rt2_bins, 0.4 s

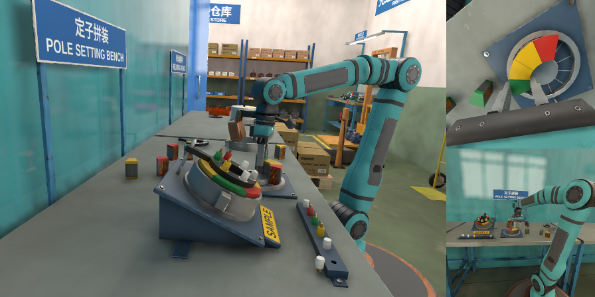R 355 275 63, 1 0 -100, -6 100 -1, 37. Base. Camera 139 1194 321, 35 -91 -23, -93 -37 6

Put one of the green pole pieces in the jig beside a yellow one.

0 128 128 127 128 128 128 138 128 128 128
